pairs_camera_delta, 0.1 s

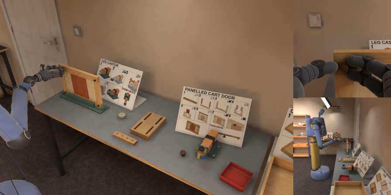R -660 -223 1917, 55 -43 72, 83 35 -43, 17, tips 0 -20 159, 15 19 160, -15 20 160. Base. Camera 1101, -2 -84 -54

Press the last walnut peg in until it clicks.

position x=-6 y=+5 z=-8 rotation rx=-2.0 ry=+1.2 rz=-2.8 grip=+1 thumb thumb_x=+0 thumb_y=+0 thumb_z=+1 index index_x=+0 index_y=+0 index_z=+0 middle middle_x=+0 middle_y=+0 middle_z=+0 | base forward=+0 left=+0 turn_left=+0.0
